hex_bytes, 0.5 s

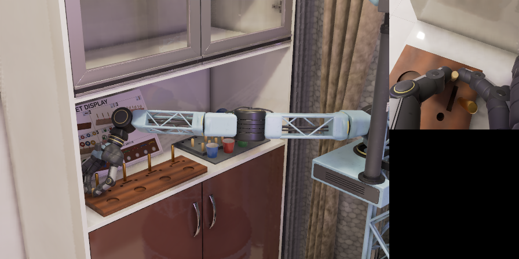R -373 916 1699, -38 75 -55, -86 -6 51, 5, tips 0 -14 175, 30 103 174, 0 14 177, -30 95 176. Camera 970, 0 37 93, 100 1 0

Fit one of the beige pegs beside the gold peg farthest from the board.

800800800800800800F3780072585C8007C482480095289E800800800
